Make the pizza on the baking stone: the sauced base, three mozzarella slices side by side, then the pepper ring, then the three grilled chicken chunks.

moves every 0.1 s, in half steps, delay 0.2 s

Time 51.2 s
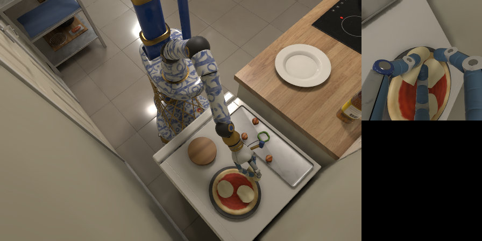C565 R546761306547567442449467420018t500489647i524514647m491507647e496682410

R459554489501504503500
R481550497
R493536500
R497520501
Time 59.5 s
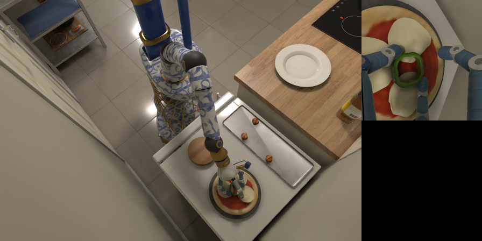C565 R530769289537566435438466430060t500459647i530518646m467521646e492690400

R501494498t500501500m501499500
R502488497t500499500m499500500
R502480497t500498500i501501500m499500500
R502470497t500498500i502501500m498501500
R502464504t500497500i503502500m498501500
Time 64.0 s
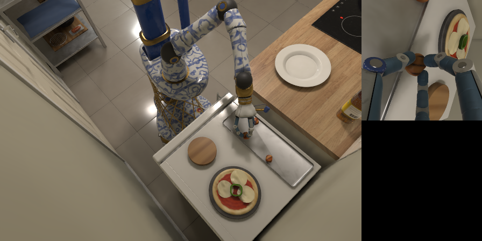C565 R547764351507567427429451449020t500481647i510506644m481513647e529693472

R491500395498490499500
R490502392498490499500
R491500395501490498500
R494500395501490498500m505491497e483518400
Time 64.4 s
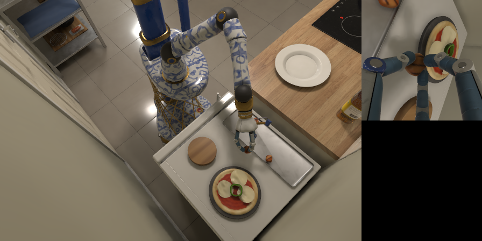C565 R546761331510567427432451445020t500481647i510506644m481513647e528690452

R491500395498490499500
R492502393498490499500
R492502393499492497500
R491506398499492497500
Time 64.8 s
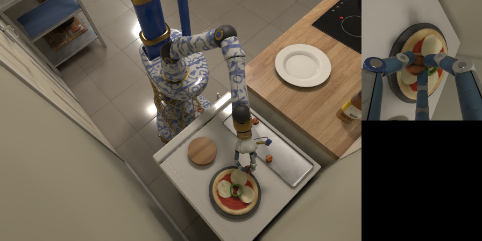C565 R544761309515568428436451441020t500480647i510506644m481512647e525694431

R495524425
R496542452498496499500
R500542476
R499532490
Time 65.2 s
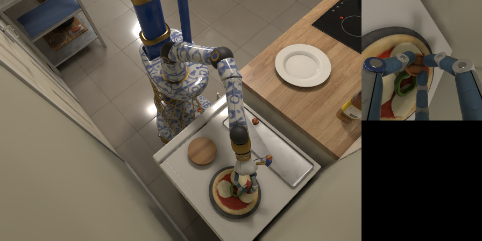C565 R542763288518568429438451438020t500480647i510506644m481512647e520704412

R500518500
R500506500
hold
R500500500
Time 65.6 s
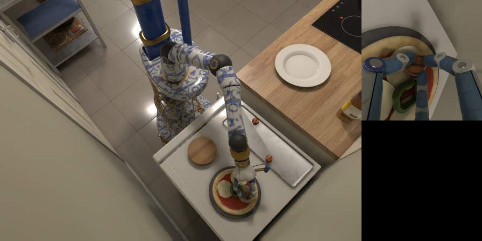C565 R542770285519567428439451438020t500480647i510506644m481512647e519708408

hold
Rt500505498m504494497
R500498500t500502499m502498499
R501494498t500499500m499500500
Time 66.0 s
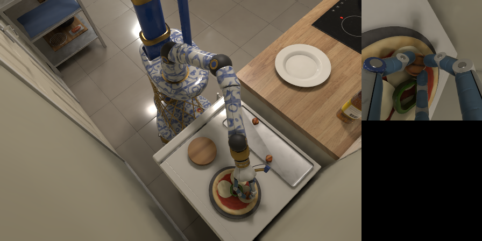C565 R542770285519567428439451438020t500480647i510506644m481512647e519708408

R502488497t500498500i501501500m499500500
R503480495t500498500i502501500m498501500
R503466495t500498500i503502500m498501500
R504458498t500495500i508504501m495502500
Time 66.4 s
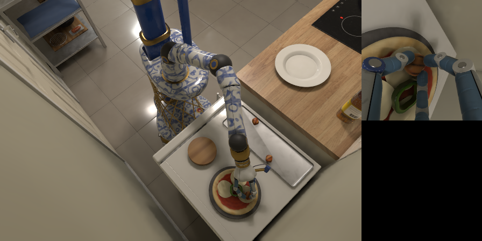C565 R543769285519567429439451438023t500479647i510506644m479513647e519708408

R515462517499506497500t500490500i514508502m491504500
R528472541499514494500t500485500i518510503m487507500
R543484565500520493500t500483500i520511502m485508500e555502573
R550494577498526492500t500485499i517510501m487507499
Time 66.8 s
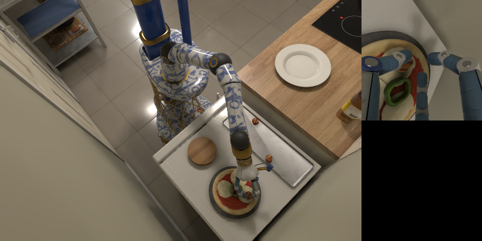C565 R544761285518567428437452439035t500473647i517510644m475515647e519706410

R555498583498528492500m493504499
R556498586498530492500
R554498584498530492500
R554500584498530492500
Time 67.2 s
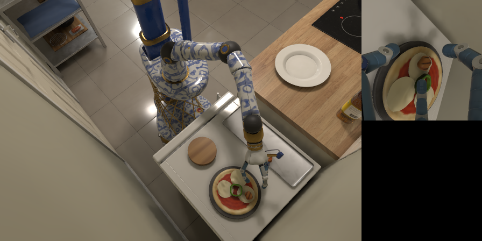C565 R554759300511566425425456450074t500455646i538522646m460523647e531707427

R554504584498530492500
R550508579498528492500
R544524568500522493500
R535538552501516496500
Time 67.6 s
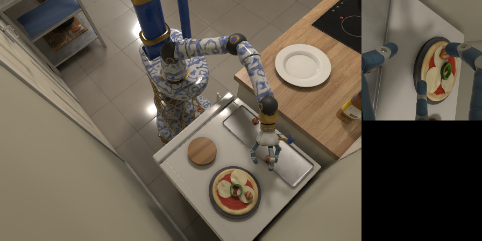C565 R565759318499565424414461468077t500454646i540523646m459524646e540717444

R521542533e512544522
R510536517
R503520507
R499508502
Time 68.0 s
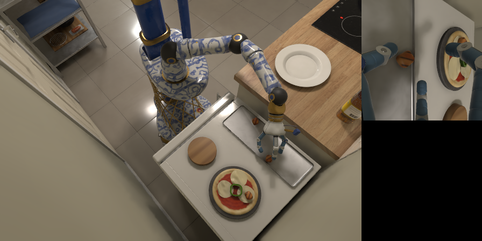C565 R572766329493565424409465479077t500454646i540523646m459524646e544726452

hold
R500500500
R499500497t500503500i498499500m502499500
R497510486t500508500i493496500m507496500
